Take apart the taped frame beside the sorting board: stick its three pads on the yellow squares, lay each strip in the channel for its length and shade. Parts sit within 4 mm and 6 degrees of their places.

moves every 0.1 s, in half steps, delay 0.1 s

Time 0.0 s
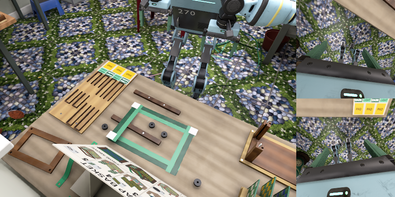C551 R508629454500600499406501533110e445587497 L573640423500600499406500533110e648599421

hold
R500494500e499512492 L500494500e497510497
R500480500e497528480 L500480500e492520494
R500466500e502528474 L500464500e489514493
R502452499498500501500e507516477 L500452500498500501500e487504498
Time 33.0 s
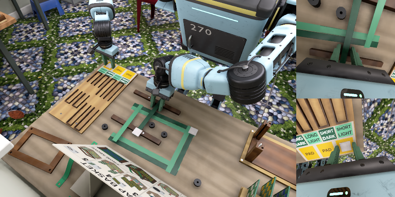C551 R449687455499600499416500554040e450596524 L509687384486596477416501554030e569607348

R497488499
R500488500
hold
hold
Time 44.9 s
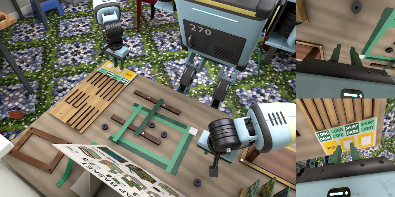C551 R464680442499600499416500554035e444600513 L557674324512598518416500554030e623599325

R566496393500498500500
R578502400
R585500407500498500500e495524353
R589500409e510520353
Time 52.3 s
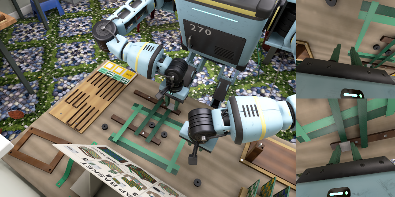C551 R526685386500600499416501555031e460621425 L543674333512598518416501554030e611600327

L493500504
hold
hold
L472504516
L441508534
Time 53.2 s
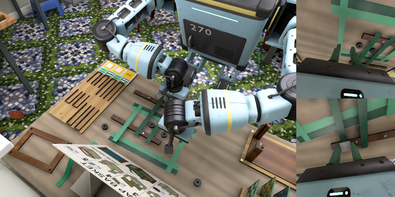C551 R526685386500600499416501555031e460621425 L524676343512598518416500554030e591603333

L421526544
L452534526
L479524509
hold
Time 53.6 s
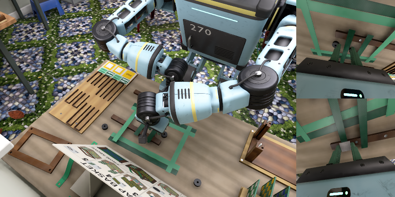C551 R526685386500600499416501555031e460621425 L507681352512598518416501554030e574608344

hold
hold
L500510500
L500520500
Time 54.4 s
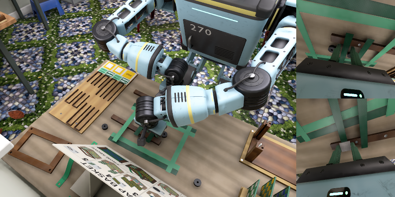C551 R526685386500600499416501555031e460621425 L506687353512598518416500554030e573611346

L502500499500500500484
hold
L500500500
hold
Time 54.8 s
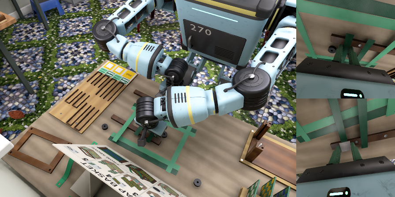C551 R526685386500600499416501555031e460621425 L506687353512598518416500554019e573611346

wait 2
R500492500
R500482500
R499476498
R498478497e496482498
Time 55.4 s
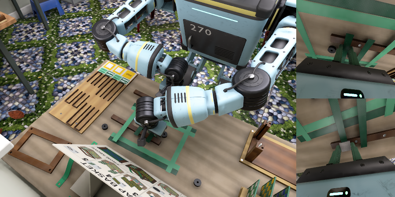C551 R526684386500600499416501555031e460620425 L506687353512598518416500555018e573611346

R498478497e495480496
R498476497
R498474497
R499472498
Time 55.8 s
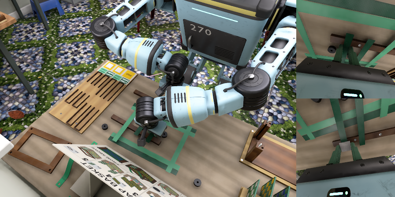C551 R525679385500600499416501555031e459617424 L506687353512598518416500554018e573611346

R500474500
R500476500
R499486498
hold
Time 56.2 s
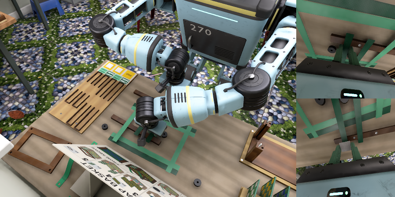C551 R525673385500600499416501555031e458614424 L506687353512598518416500554018e573611346

R500500500
hold
R497500502 L500500500500500500512
R480502520
R459506543
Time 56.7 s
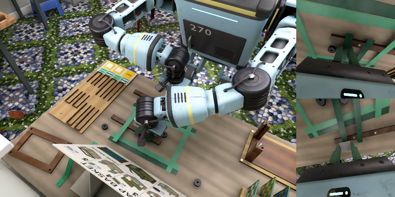C551 R525672385500600499416501555031e458613424 L506687353512598518416500554019e573611346

R440508565
R425510579e439490597 L500496500
R421510584e440486610 L500478500
R421510584e447486620 L507458496
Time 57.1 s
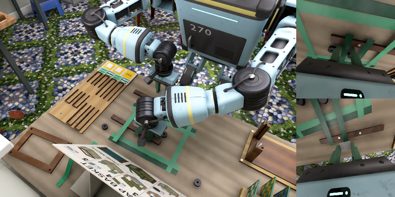C551 R513674398500600499416501555031e448613439 L506687353512598518416500554030e573611346

R422510586e457488628 L532452479
R422510586e467482633 L560456461
R421510584 L581468448
R421510584 L591478441e591474449
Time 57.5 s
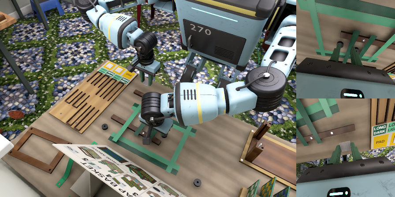C551 R496676416500600499416501555031e438610466 L512678349512598517416500554030e580605339

R421510584 L594482439e593474456
R427514578 L594482439e591478465
R447524558 L592482440e589484471
R471534533 L584484446e584486479
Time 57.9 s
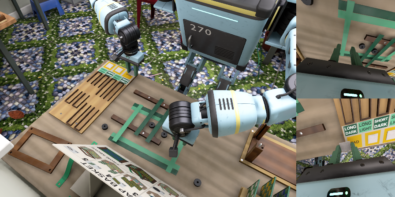C551 R479679434500600499416501555031e439604497 L532673336511598518416500554030e600600329

R487524513 L567488457e565488486
L547492470
L524496485
hold
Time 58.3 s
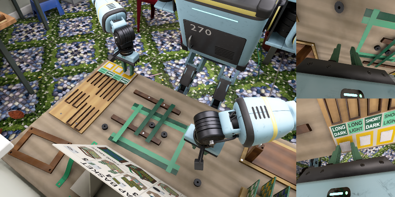C551 R475683438500600499416500555031e441604503 L547670327512598518416500554030e614598326

L500500500
hold
R500502500
R500508500
R499516498
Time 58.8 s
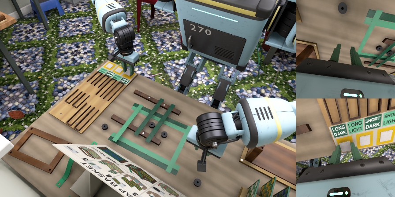C551 R475683438500600499416500555031e441604503 L548670326512598518416500554030e615597326

R499516498
R500514500
R500508500
R500504500500500500509
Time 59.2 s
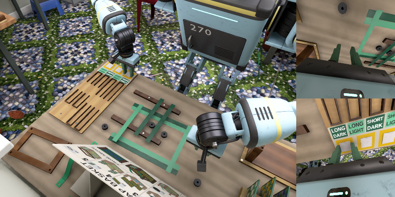C551 R475687438500600499416500555031e441605502 L548670326512598518416500554030e615597326

hold
R500502500
hold
hold
R497494499
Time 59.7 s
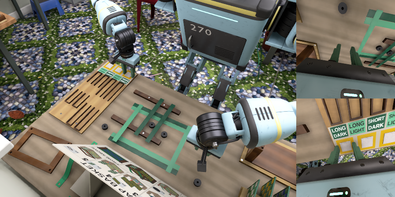C551 R475687438500600499416500555040e440605502 L548670326512598518416500554030e615598326

R498488501500500500473
R500488500
hold
hold
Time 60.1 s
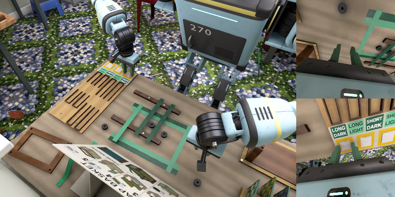C551 R475685438500600499416500555026e441605502 L548670326512598518416500554030e615598326

hold
hold
R500502500
R500508500
R500514500
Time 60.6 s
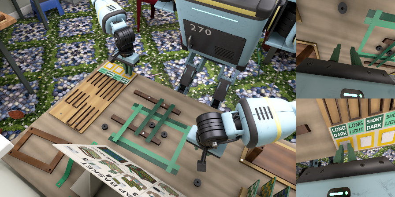C551 R475685438500600499416500555013e441605502 L548670326512598518416500554030e615597326

R500512500
hold
hold
R501480497 L479512519505498497470
R505458490500500500519 L456524538512494492500
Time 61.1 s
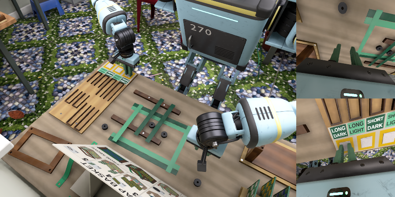C551 R475686438500600499416500555013e441605502 L548670326512598518416500554030e615597326

R521458458 L436536556517492489500
R541474423e478510395 L430544562520492487500
R552488400 L447550546516494492500
R555496393 L472546523508496497500
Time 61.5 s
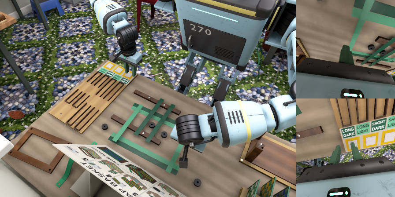C551 R480679429500600499416500555032e438605491 L536677337518594530413501550000e599605330

R558500391 L493528507502498499500
R559500393 L498510501
R558500391500502500500e531512371
R556500392e541506376
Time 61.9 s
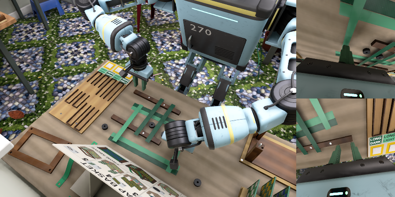C551 R492678406500600500416500555032e439611461 L532684340519592533413501549000e594610333

R556500392
R556500392
R556500395
R553504401
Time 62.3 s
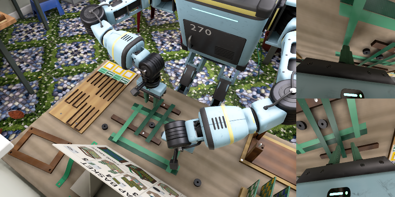C551 R504678383500600500417500556032e450613435 L532684340519592533413501549000e594610333

R539516427e549508442
R522524457e532508468
R507518481
hold
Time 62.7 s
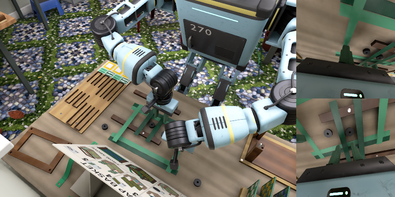C551 R513681367500600500417500555032e461615422 L532684340519592533413501549000e594610333

hold
hold
R498510501 L500510500
R498520501 L503520501
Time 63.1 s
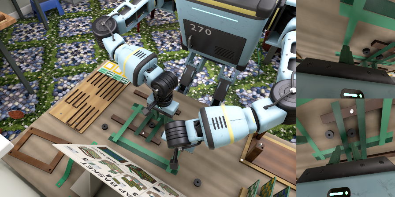C551 R513682366500600500417500555032e461615421 L532684340519592533413501549000e594610333

R498524501 L503522501
R500518500 L500518500e497504502
R502510499 L498512501e497500502
hold
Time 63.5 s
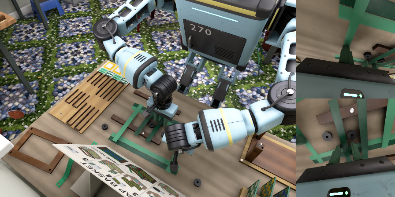C551 R513686366500600500417500555032e462617422 L532687340519592533413500549000e593612333

R500500500
R498500501499500498482
hold
R500500500500500500500
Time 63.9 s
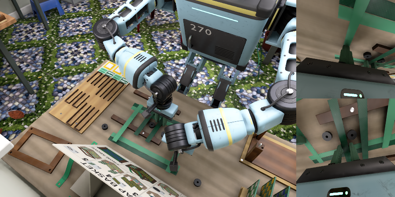C551 R513687366500600499417501555018e461618422 L532687340519592533413501549000e593611334

hold
hold
hold
R497474499
R489450505 L498506501
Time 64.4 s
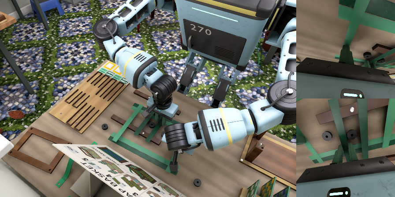C551 R513687366500600499417501555018e461618422 L532687340519592533413501549000e593611334

R458452523
R423472543e444474560 L502506499500502500500
R403488553e437476579 L519506497
R397496557e440482588 L539506494500502500500
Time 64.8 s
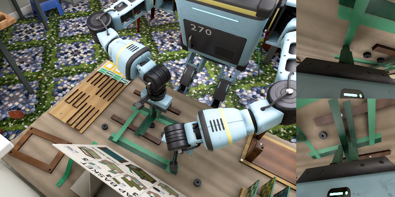C551 R504678371500600499417501555018e454613429 L532687340519592533413500549000e593611334

R396500560e448488593 L554506496500504500500
R395500558e455486596 L558506501500504500500
R395500558e464486595 L553506511500504500500
R395502558e471486592 L548506523501504497500
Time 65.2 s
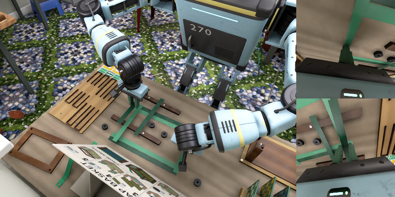C551 R482677384500600499417501555018e442609449 L542688339519593533414500551000e602610330

R395502558e478486591 L543506534501504497500
R395500558e484484586 L538506540
R395500558 L535506544502502499500
R395500558 L534506545502502499500
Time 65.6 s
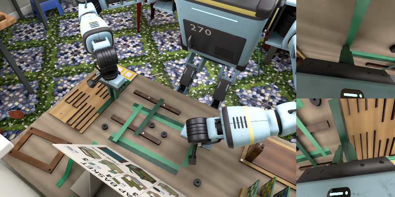C551 R460677397500600499417501555018e437606469 L550688345520593532415500553000e610609328

R396504560 L532506546
R403506553501498502500 L530506547
R433520536 L530506547e515498497
R465534520 L532506546502502499500
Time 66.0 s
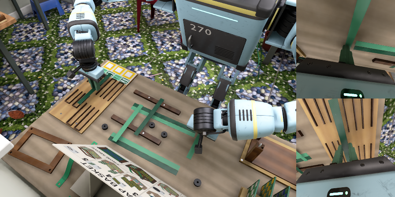C551 R437678409500600499416500555018e437604484 L557688355521593532416500554000e616609327

R487526509 L531506544
L529506545
L530506547
L530506547
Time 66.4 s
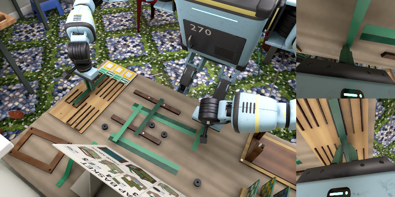C551 R433683412500600500416500554018e437606486 L563688364521592532416500555000e619608326

L530506543
L524506537500500500500
L515506524
hold
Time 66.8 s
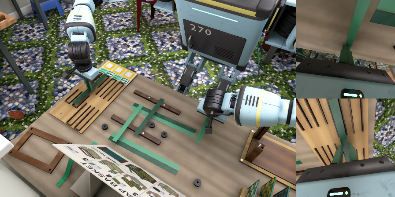C551 R433683412500600500416500555018e437606486 L568688373521593532416500555000e622609326

hold
hold
R499510498 L499478498e496480498
R499518498 L495452492500506500500
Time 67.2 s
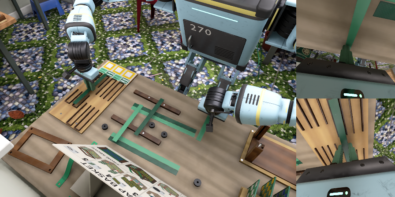C551 R433683412500600500416500555018e437606486 L569688374521592532416500555000e623610326

R500520500 L475442469498528501500
R500516500 L457450444500552500500
R499510498 L443462427500566500500
R499504498500500500510 L439472420500574500500
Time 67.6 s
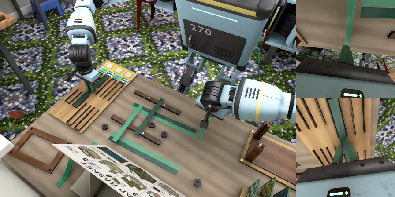C551 R433686412500600500416500555018e437607485 L565678368527593527429500570000e617603326

R500502500500500500509 L439478420499576498500e423478514
Re499494498 L439478420499576498500e427476516
L438478419500576500500e435478518
L438478419500576500500e445480519
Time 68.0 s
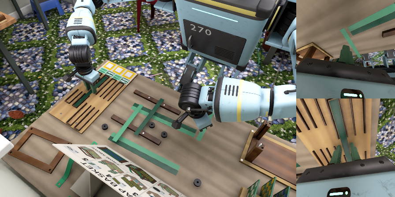C551 R433686411500600499416500555027e437606484 L552672351538592509476500597000e602598329

L441478419498576501500e450484518
L443480423497572499500e457480518
L454484437497558499500
L465488453498542501500
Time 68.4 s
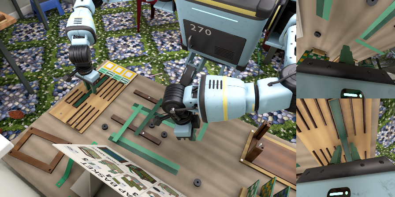C551 R433686411499600499416500555027e437606484 L539667334537592488530500595000e591594333

L481494474498522501500
hold
hold
hold
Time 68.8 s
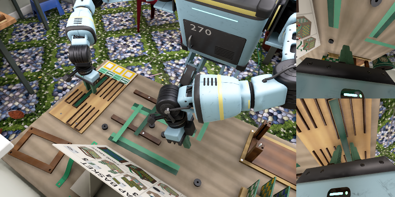C551 R433686411499600499416500555027e437606484 L535665328535592480548500588000e589593334

R503476501
R512454497500500500503
R548456490500500500503
R588474486
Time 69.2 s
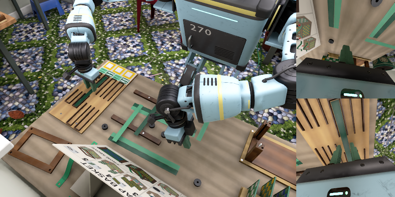C551 R434682411499600499416500555030e437605485 L535665328534592480548501588000e589593334

R613488484
R620496482e498504461
R620500482
R621500481499498498500
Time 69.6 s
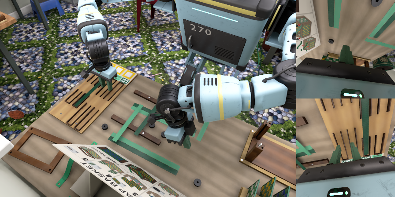C551 R456678408499600500416500555030e437605480 L535665328534592480548501588000e589593334

R621500484
R621500484
R620500482e518520410
R620500482e525518403
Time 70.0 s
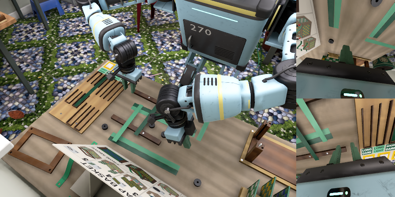C551 R482678404500600499416500554030e438609466 L535665328534592480548501588000e589593334

R622500483500498500500
R621500484
R622500483
R621500481e566526396
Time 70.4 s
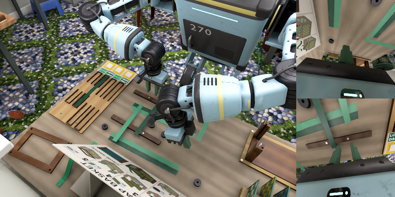C551 R508678400499600499415500553030e445615444 L535665328534592480548501588000e589593334

R620500482e576522401
R620500482e585522407
R620500482
R620500482500498500500
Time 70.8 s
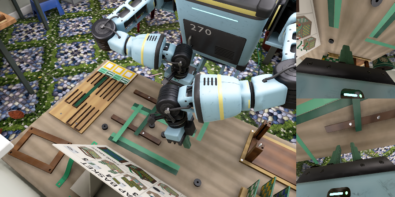C551 R534678396500600499415500553030e462620423 L535665328534592480548501588000e589593334

R622498483
R620500482499498498500e607512440
R618504483
R607512485
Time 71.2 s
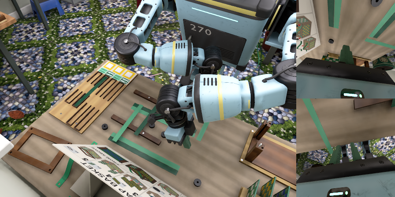C551 R560678392500600500415500552030e485624407 L535665328534592480548501588000e589593334

R570528490
R530540495
R506528498
R500510500
